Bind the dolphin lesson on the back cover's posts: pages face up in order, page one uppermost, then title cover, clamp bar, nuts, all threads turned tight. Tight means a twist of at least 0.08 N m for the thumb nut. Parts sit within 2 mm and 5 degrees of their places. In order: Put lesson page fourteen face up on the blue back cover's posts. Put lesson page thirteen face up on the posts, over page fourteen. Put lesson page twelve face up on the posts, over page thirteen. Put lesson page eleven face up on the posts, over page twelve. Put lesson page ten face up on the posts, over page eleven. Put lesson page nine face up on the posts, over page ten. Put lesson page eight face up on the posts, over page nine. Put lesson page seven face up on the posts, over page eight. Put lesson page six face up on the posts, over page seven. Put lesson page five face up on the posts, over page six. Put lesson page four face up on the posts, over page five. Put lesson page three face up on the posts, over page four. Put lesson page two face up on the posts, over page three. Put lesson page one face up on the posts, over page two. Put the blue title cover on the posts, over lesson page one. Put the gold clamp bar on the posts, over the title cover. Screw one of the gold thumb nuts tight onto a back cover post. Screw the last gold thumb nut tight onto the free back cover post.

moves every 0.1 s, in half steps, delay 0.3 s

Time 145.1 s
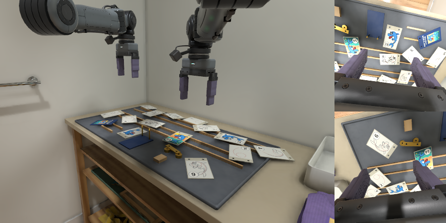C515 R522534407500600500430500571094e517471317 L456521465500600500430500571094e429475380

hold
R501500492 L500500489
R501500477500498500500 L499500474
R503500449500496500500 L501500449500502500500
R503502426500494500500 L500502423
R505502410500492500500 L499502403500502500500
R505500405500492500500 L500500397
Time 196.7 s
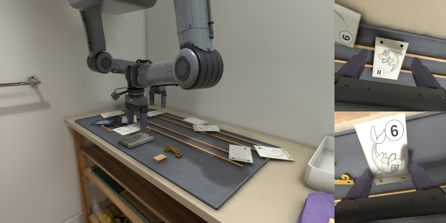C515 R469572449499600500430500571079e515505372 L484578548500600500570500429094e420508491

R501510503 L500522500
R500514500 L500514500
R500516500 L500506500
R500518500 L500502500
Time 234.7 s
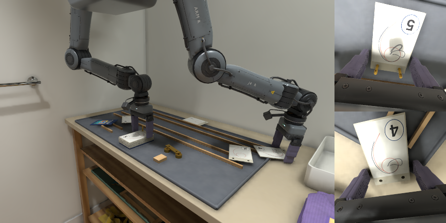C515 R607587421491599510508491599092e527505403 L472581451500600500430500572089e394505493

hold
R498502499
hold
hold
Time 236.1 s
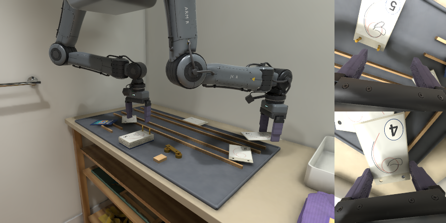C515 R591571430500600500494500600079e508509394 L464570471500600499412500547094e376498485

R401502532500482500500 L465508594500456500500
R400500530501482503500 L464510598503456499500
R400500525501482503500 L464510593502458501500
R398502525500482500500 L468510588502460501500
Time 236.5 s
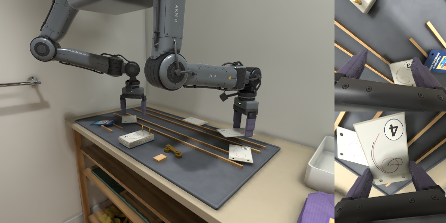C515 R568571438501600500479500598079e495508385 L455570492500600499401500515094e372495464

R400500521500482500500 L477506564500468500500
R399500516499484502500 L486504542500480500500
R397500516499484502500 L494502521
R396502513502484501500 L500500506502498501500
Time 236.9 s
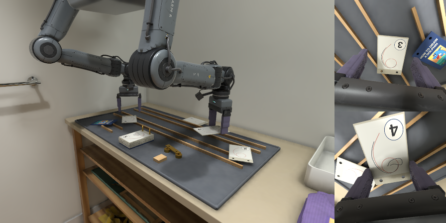C515 R545571443501600500466500594079e488505373 L448572510500600499401500485094e385496448

R396502509502484501500
R396502507500484500500
R396500507500484500500
R396500507501484503500
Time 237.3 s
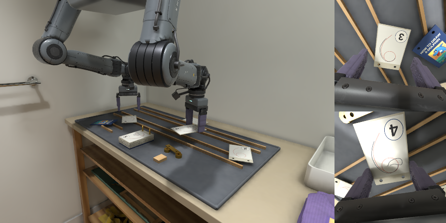C515 R519572445500600500453500588079e493502361 L447572512500600500402500482094e387497448

R395500504501484503500
R396500502500486500500
R397500499500486500500
R397502499499486502500
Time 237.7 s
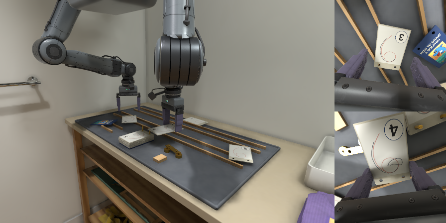C515 R498572446500600500444500583079e507501357 L447572512500600500402500481094e386497448

R396500496499486502500
R403500494500488500500
R431500496500490500500
R457500500499494502500
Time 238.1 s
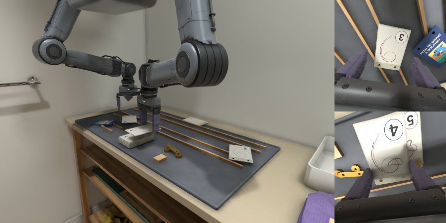C515 R475572445500600500435500576079e518503367 L447572512500600500402500481094e386497448

R478498500
R494500500
hold
hold
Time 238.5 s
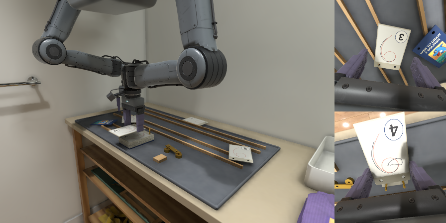C515 R463572444500600500431500573079e518505373 L447572512500600500402500481094e386497448

hold
hold
R518500515 L499508508
R535500531 L498518516
R540502535 L497522525
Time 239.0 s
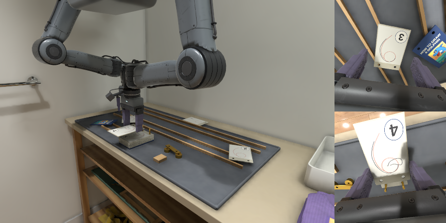C515 R463572444500600500431500573079e518505373 L447572512500600500402500481094e386497448

R533506530 L494526526
R521508519 L494530526
R508508507 L496530522
R502510501 L497528514
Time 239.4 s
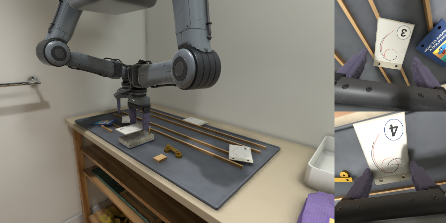C515 R472573451500600500432500573079e514506372 L446578518500600500402500482094e391499449

R500514500 L498526506
R498518499 L499520502
R500518500 L500514500
R501512498
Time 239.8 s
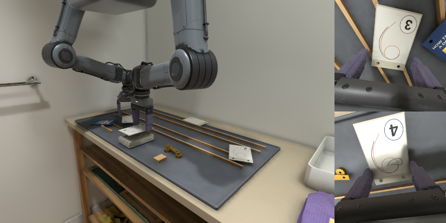C515 R472575452500600500431500573079e513506373 L445584520500600500402500481094e394501451

L500502500
hold
hold
R500510500
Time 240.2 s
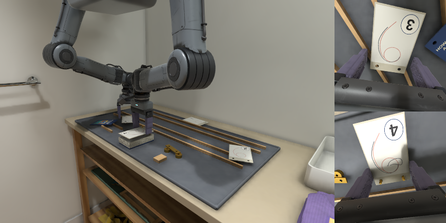C515 R472578452500600500431500573079e512506372 L445585520500600500402500482094e394501452

R500520500 L500502500500500500500
R500516500
R499508502
hold
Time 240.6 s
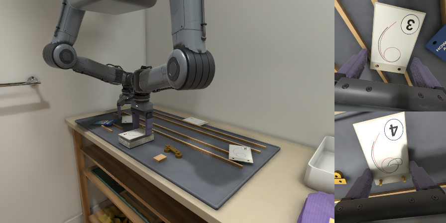C515 R472580452500600500431500573079e511506373 L445585520500600500402500482094e394501452

R500500500
R500500500500500500510 L500502500500500500477
R500500500500500500508
hold
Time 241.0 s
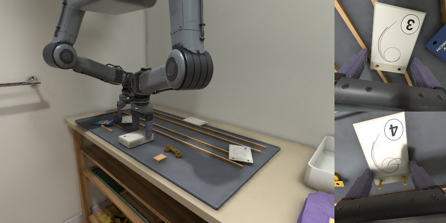C515 R472581452500600500431500573079e511506373 L445586520500600500402500482094e394501451

hold
hold
hold
hold
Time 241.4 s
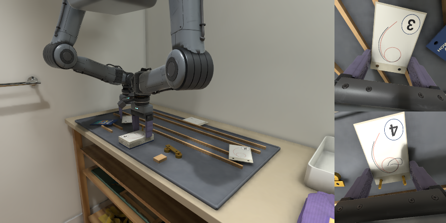C515 R472581452500600500431500573087e511506373 L446586520501600500402501482079e395501451

hold
R500484500 L498486499
R503466497500498500500 L499466497
R523454490500496500500 L505440498500502500500
R547452480500494500507 L516426491500506500500
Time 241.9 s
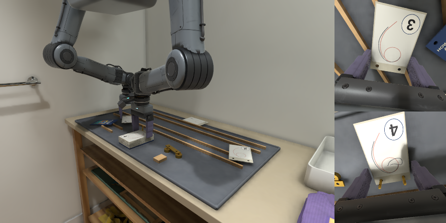C515 R472580452500600500431500573087e511506373 L445584520500600500402500482079e394501451

R569468467500490500500 L542444469500520500500
R584488460500486500500 L565472444499536502500
R590496458500484500500 L566490425499542502500
R591500458500486500500 L558498417500542500500
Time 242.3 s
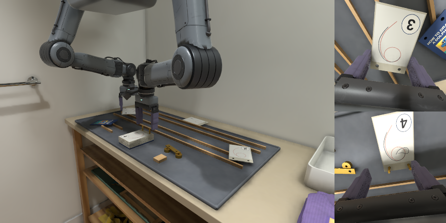C515 R482570448500600500428500569087e514503364 L450571517500600500401501489079e391499450

R593502459501486498500 L548500409499540497500
R593500459501486498500 L537502405499540497500
R595500460501486498500 L528502401498538499500
R593502459500486500500 L518502400498534499500
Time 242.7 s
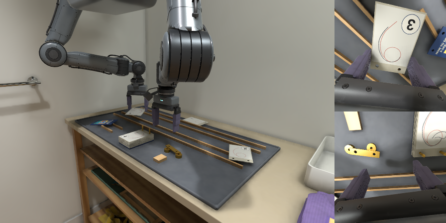C515 R502570438499600500420499560094e503497349 L463570499499600501402499521079e380499465

R593502459498486499500 L510504397498532499500
R593502459499486497500 L503506398498532499500
R598504459501486498500 L501506399498530499500
R596508458500486500500 L495506397498528499500
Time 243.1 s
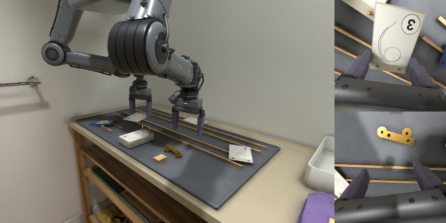C515 R523570429499600500414499551094e480495352 L467570477500600501411499546079e378500482

R593508459498486499500 L490504399498526499500
R593506459499486497500 L489502408498524499500
R593504459501486498500 L492502428500518500500
R585504464500488500500 L494502455500512500500
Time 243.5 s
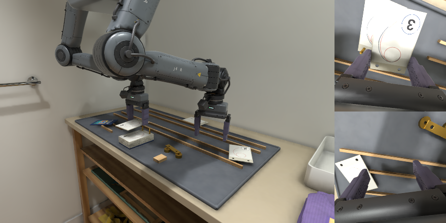C515 R544572419499600500409499541094e471500372 L465572455500600500424500564079e386502495

R563502475500492500500 L497500480
R541500482498494499500
R519500490
hold
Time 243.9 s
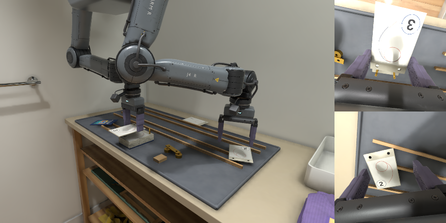C515 R562572411499600501405499532094e479505386 L464572444500600501430500572079e393503498

hold
hold
R501514503 L518500515
R501528503 L533502532
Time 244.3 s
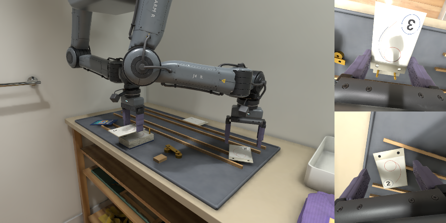C515 R565573410500600500405500531094e481505386 L464572443500600500430500572079e393503498

R502536501 L536504535
R499540502 L529506531
R499536502 L518508520
R499530502 L508508507
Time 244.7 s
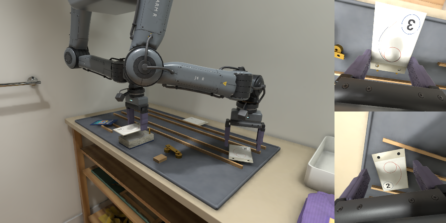C515 R565578411500600500405500531094e483506382 L469572449500600500430500572079e392504494

R500522500 L502510501
R500514500 L500512500
R500506500 L499516502
L499520502
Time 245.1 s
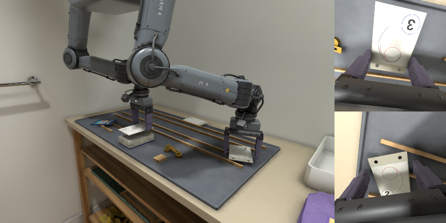C515 R565585411500600500405500531094e486506378 L472574451500600500430500572079e392504492

L500512500
R500500500
hold
L500500500
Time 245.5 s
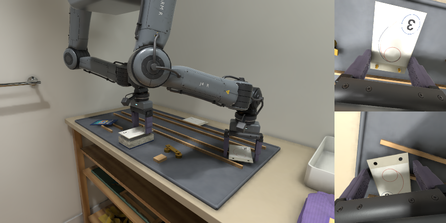C515 R565586411500600500405500531094e486506378 L472578451500600500430500572079e393504492

L500502500
L500508500
L500514500
L501514498
L501508498
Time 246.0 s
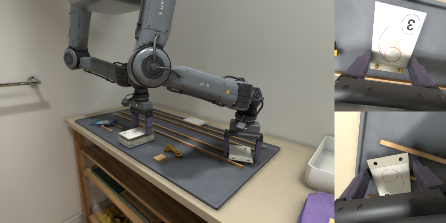C515 R565586411500600500405500531094e486506378 L471578452500600500430500572079e393504492

L500502500
hold
R500500500500498500477 L500500500500500500510
L500500500500500500508
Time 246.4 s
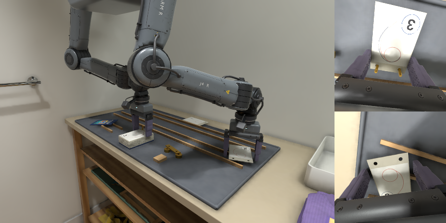C515 R565585411500600500405500531094e486506378 L472580451500600500430500572079e394505492

hold
hold
hold
hold
hold
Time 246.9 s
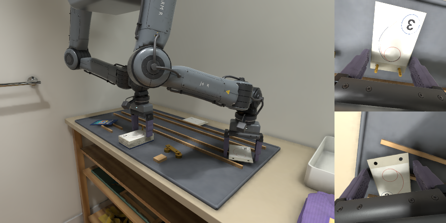C515 R565585411500600500405500530079e486506378 L472580451500600500430500572089e394505492

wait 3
R500484500 L500484500
R497464503500498500500 L500468504
R487446516500486500500 L505460526500506500500
R476438534500468500500 L509458553500512500507
